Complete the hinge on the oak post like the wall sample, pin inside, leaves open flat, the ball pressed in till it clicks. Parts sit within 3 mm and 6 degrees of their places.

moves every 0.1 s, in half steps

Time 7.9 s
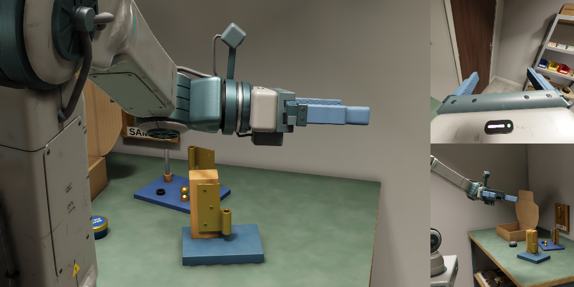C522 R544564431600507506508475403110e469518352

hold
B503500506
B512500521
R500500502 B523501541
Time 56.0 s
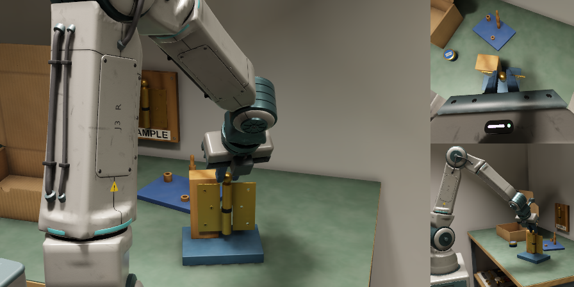C522 R505621504483579559596500527018e473520415

R500520500
R500524500
R500502502500500500500
R500502502498500499500
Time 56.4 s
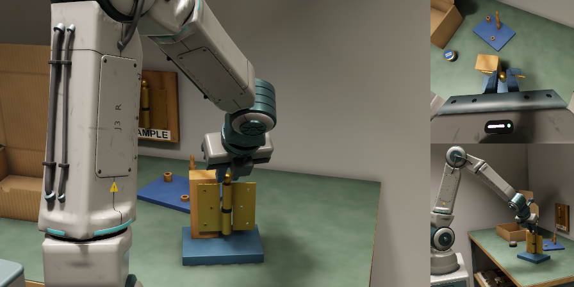C522 R505621504483578560596500527018e473520415

R500502502
hold
hold
hold
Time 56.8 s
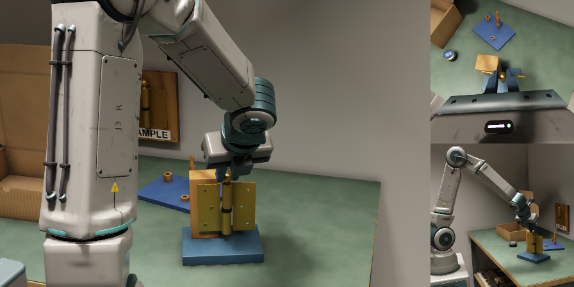C522 R505621504483579559596500528018e473520415

R500500498498502500500
R500498498497502503500
R495496497497500505500
R493494498499500506500
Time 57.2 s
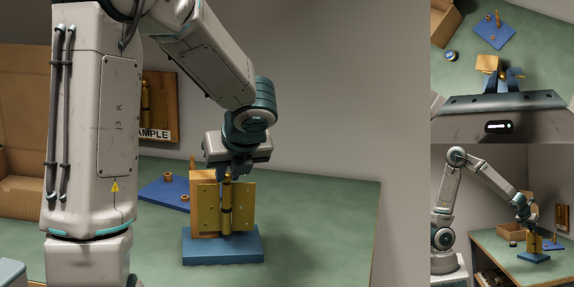C522 R505621504483579558596502527018e473520415

hold
hold
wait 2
R496500499
R496504499
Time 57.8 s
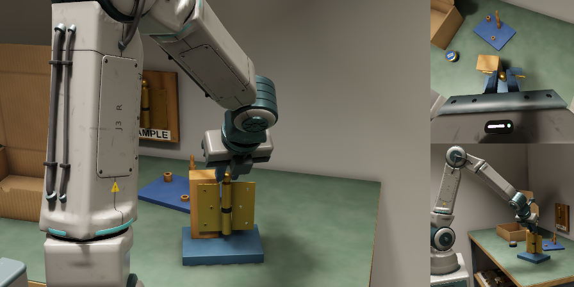C522 R505621503482579559596502526018e473520414

R496506499
R496508499
R498500500500500500500
R498500500499500502500
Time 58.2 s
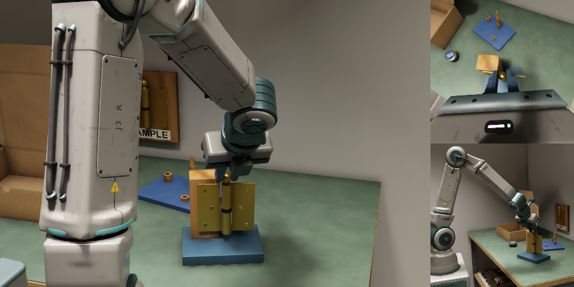C522 R505621503482579559596502526018e473520415

hold
R498500499500498502500
hold
hold
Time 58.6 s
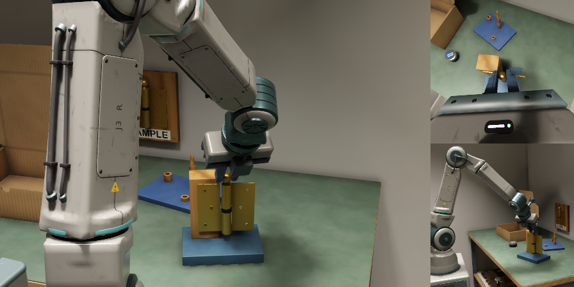C522 R505621503482579559596502527018e473520415

R496500499499500502510
R496500499499500504509
hold
hold
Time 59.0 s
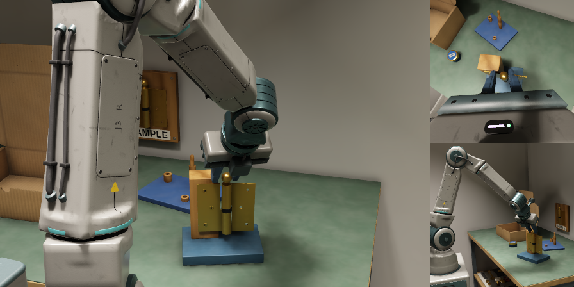C522 R504621503480579558596504527027e473520415

R501494498
R505482486
R510466473
R514450464
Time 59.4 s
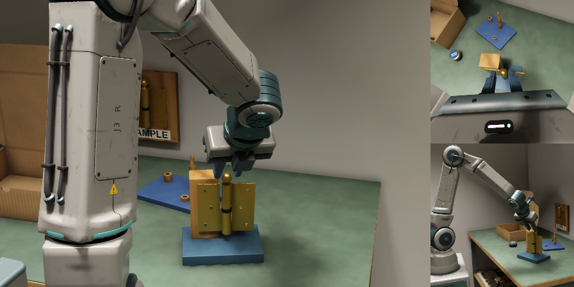C522 R505618501481579558596504527027e473519411

R513440460
R514434455
R514434455
R511444462
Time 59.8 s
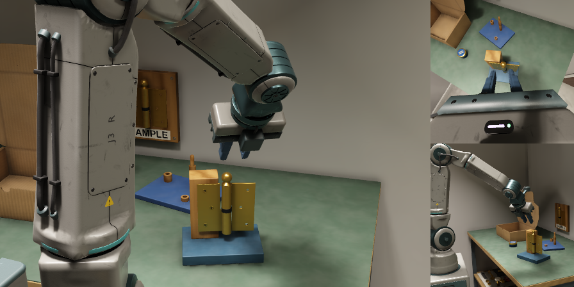C522 R508604491481579559596504527027e474516396

R508462475
R503482489
hold
R500500500
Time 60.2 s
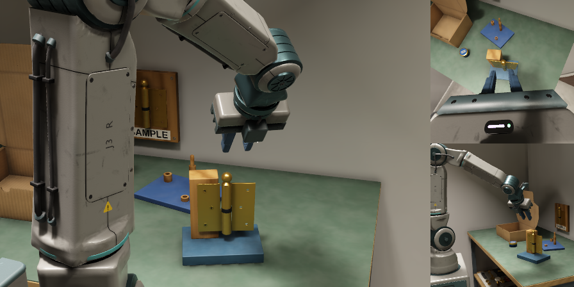C522 R509600489481579558596504527027e474516390

hold
hold
hold
hold
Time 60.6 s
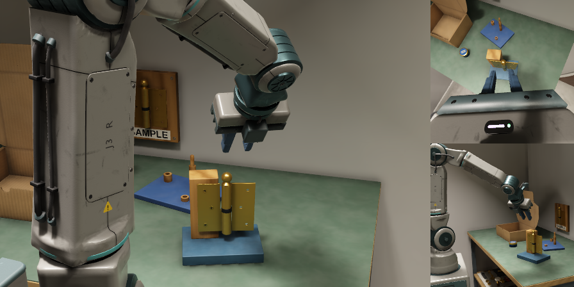C522 R509600489481579558596504527027e474516390

hold
hold
hold
hold
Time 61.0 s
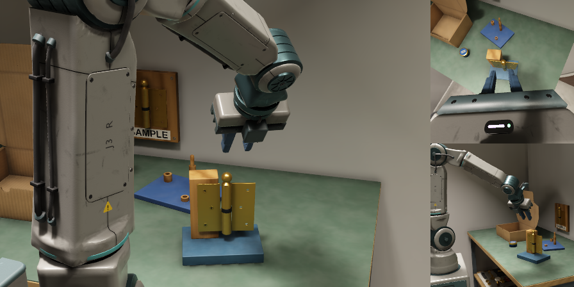C522 R509600489481579558596504527027e474516390

done
